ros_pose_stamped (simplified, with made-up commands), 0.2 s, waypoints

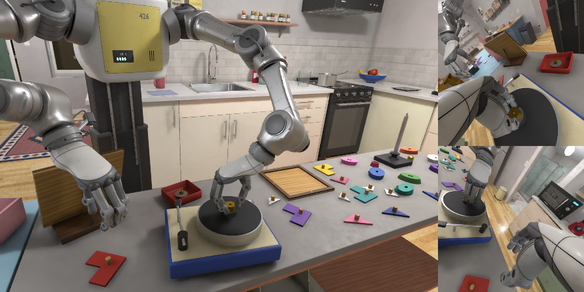R 581 -301 181, 0 0 -100, 94 34 0, 49, tips 13 18 134, 25 83 135, 7 83 135, -11 84 131. L 653 -18 120, 1 0 -100, 59 81 1, 18, tips 16 -33 134, 25 -69 135, 6 -65 135, -11 -63 132. Camera 1049 -419 504, -69 62 -37, 66 75 3
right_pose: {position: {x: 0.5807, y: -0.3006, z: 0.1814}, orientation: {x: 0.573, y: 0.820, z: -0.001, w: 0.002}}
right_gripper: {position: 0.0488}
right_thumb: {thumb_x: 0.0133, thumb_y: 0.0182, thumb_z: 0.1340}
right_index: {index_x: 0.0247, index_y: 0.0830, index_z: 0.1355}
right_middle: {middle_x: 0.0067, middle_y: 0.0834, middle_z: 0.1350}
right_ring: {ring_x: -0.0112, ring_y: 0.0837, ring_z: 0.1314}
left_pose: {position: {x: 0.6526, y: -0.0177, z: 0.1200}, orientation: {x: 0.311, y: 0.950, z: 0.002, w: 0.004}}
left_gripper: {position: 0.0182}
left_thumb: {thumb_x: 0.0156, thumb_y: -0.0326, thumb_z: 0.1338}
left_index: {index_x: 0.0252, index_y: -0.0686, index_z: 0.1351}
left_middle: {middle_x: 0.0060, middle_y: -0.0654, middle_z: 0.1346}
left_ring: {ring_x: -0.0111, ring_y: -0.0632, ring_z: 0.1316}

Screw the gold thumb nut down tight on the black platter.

right_pose: {position: {x: 0.5804, y: -0.3004, z: 0.1817}, orientation: {x: 0.573, y: 0.820, z: 0.000, w: 0.002}}
right_gripper: {position: 0.0491}
right_thumb: {thumb_x: 0.0134, thumb_y: 0.0177, thumb_z: 0.1343}
right_index: {index_x: 0.0247, index_y: 0.0829, index_z: 0.1355}
right_middle: {middle_x: 0.0067, middle_y: 0.0832, middle_z: 0.1348}
left_pose: {position: {x: 0.6510, y: -0.0176, z: 0.1207}, orientation: {x: 0.303, y: 0.953, z: 0.001, w: -0.001}}
left_gripper: {position: 0.0047}
left_thumb: {thumb_x: 0.0156, thumb_y: -0.0316, thumb_z: 0.1338}
left_index: {index_x: 0.0252, index_y: -0.0686, index_z: 0.1341}
left_middle: {middle_x: 0.0060, middle_y: -0.0663, middle_z: 0.1347}
left_ring: {ring_x: -0.0111, ring_y: -0.0631, ring_z: 0.1316}
